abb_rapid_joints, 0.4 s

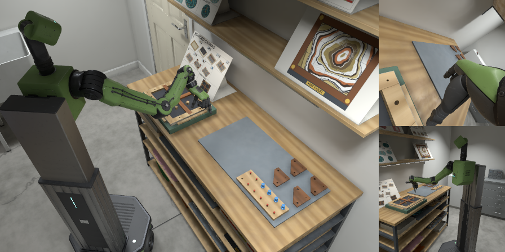R joints 22 44 72 -114 84, 390 -577 118, -23 5 -97, -39 -92 5, 71, tips 15 -12 123, 15 104 124, 6 43 75, -10 40 66. Torso joints 819. Base. Camera -942 -770 1294, 70 14 -70, 14 -99 -6
MoveAbsJ [21.8,43.9,72.5,-114.1,84.2], vmax, fine, tool0;
g_MoveTo 71.4;
Set_thumb [15.3,-12.5,122.9];
Set_index [15.3,104.4,124.2];
Set_middle [6.0,43.4,74.7];
Set_ring [-10.1,40.2,66.2];
Set_torso [818.6];
Set_base [0.0,0.0,0.0];

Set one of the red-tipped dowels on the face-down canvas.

MoveAbsJ [21.9,43.8,72.4,-114.0,84.2], vmax, fine, tool0;
g_MoveTo 71.5;
Set_thumb [14.7,-11.7,122.8];
Set_index [15.3,106.1,123.5];
Set_middle [5.7,43.1,75.3];
Set_ring [-10.1,40.2,66.1];
Set_base [-12.7,-1.1,10.4];
